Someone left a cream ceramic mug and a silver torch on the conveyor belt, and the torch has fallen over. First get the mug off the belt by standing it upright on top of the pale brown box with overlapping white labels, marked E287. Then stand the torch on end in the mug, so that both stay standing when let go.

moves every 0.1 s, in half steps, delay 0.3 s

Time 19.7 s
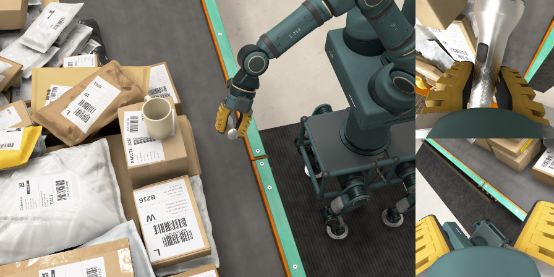C556 R522800600487567427415531543087e609763660 L504829485466573441594532486026e594771550

L468416510467520504500
L464418510467520504500
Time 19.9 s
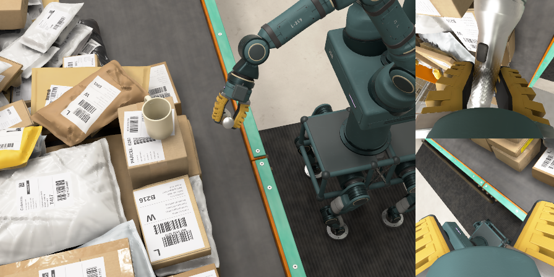C556 R522800600487567427415531543087e609763660 L502820485460565436591531474026e596770553

L458420512465522505500
L450426514465522505500
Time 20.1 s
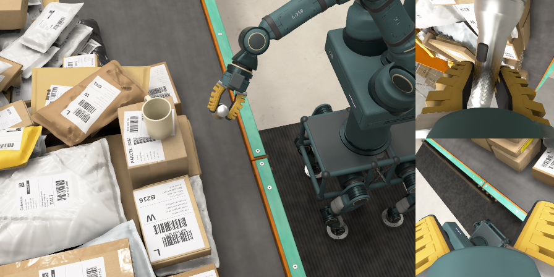C556 R522800600487567427415531543087e609763660 L499812486454557432589528464026e596770556

L440434517465522505500
L431450518465522505500
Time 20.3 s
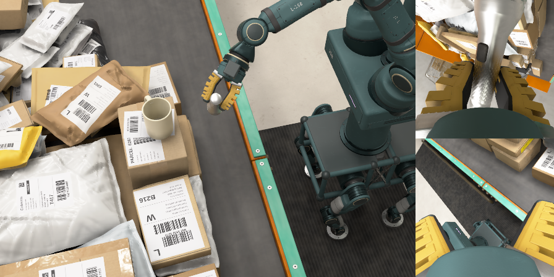C556 R522800600487567427415531543087e609763660 L495803487448548429585525454026e596771558

L422464522464522503500
L414482524467522504500
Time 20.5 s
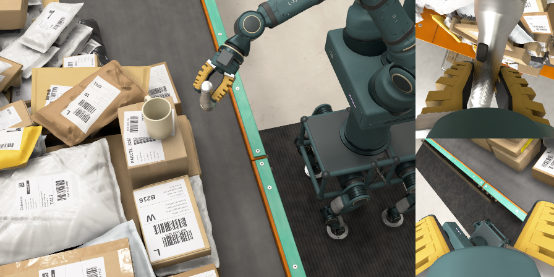C556 R522800601487567427415531543087e609763660 L489796489442538428581520445026e594773560

L409494527467522504500
L409504527474518504500
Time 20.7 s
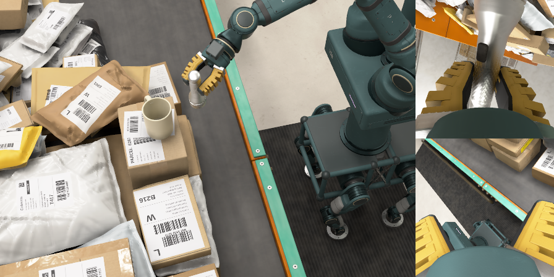C556 R522800600487567427416531543087e609763660 L481792491436528429576513437026e589776562

L414508524482512501500
L438514517491506501500
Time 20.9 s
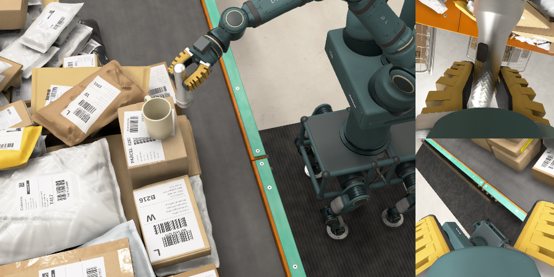C556 R522800600487567427416531543087e609763660 L471791494430519431571506430026e582782563

L461518509
L483514506
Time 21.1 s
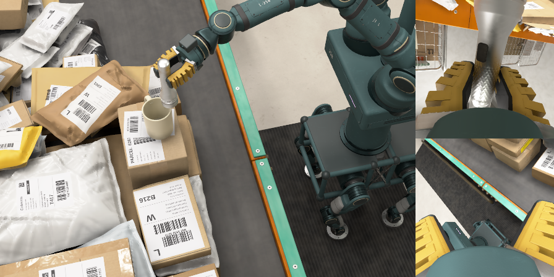C556 R522800601487567427416531543087e609763660 L464792496427515433568502427026e579786563

hold
hold
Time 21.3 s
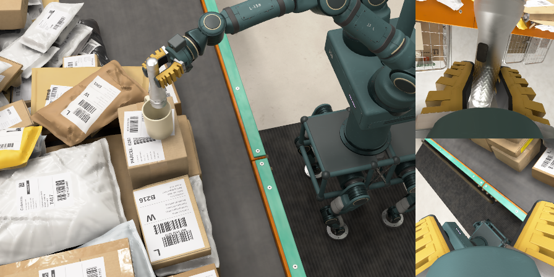C556 R522800600487567427416531543087e609763660 L457794498426513434567500425026e572792561

hold
hold
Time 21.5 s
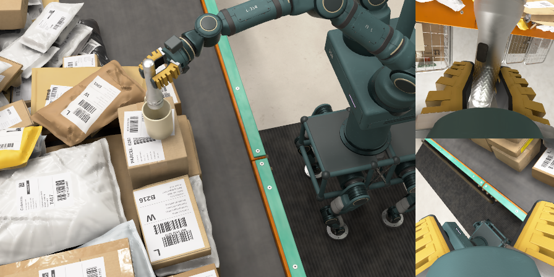C556 R522800601487567427416531543087e609763660 L456795498426513434567500426026e572793560

L500500500
L500510500
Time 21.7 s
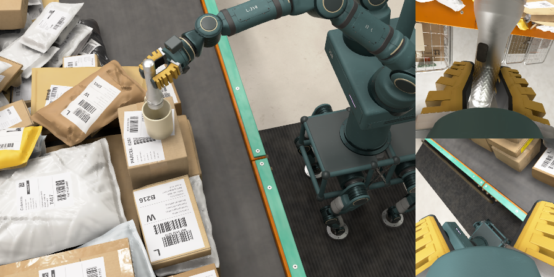C556 R522800600487567427415531543087e609763660 L457795498426513434567500426026e572793560

L500526500498500501500
L500546500
L499562498
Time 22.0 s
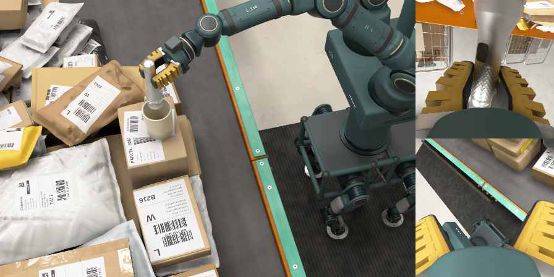C556 R522800600487567427416531543087e609763660 L457795498426513434567500426026e572793561

L501568497
L500570500
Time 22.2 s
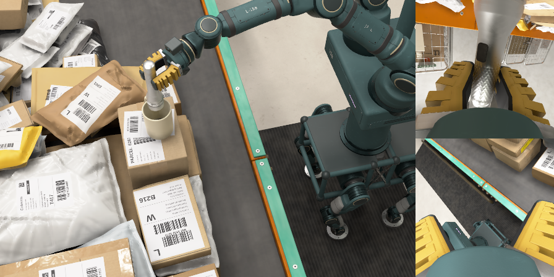C556 R522800600487567427415531543087e609763660 L457798498426512434567500425026e570795564

L501566502
L501562502
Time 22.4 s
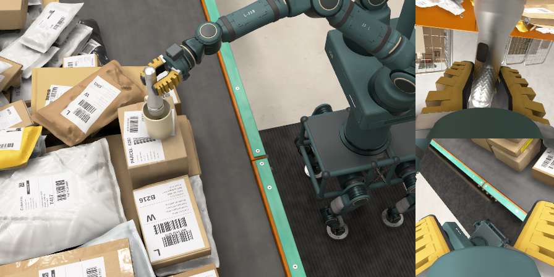C556 R522800601487567427416531543087e609763660 L456805498426512434567500425026e568800567

L500550500
L499538498
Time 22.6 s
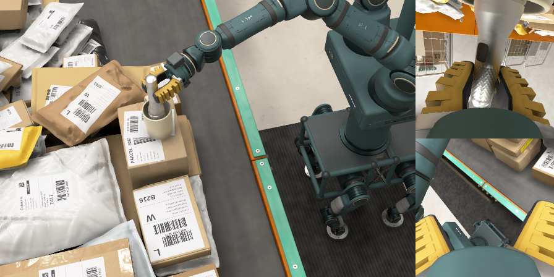C556 R522800600487567427415531543087e609763660 L456813498426512434567500425026e567805571

L502524499
L502510499
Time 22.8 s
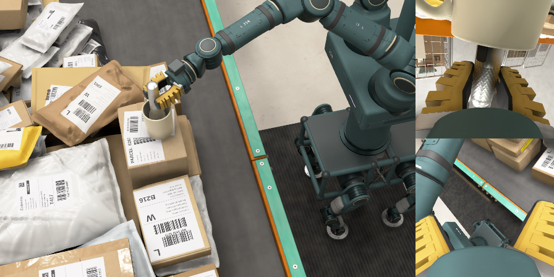C556 R522800601487567427416531543087e609763660 L457819498426512434567500426026e565809574

hold
hold
